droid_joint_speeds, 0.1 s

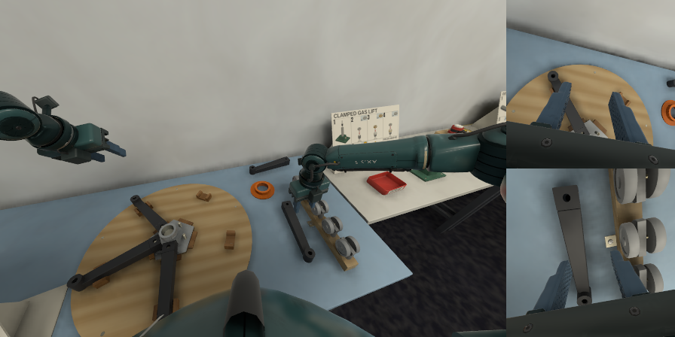R joints 96 38 -116 99 -92 69 44, 468 -191 109, 2 -6 -100, 28 -96 6, 50. L joints 95 79 -85 113 73 -68 50, 512 379 307, 61 -1 -79, 19 -97 15, 48. Torso joints 421. Base. Camera 114 -3 579, 77 -3 -64, -4 -100 0

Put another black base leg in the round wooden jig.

[-0.19, -0.12, -0.11, -0.14, 0.00, -0.34, 0.31, 0.55, 0.01, 0.01, 0.01, 0.01, 0.01, -0.01, 0.00, 0.56, -0.004, 0.000, 0.000, 0.00]
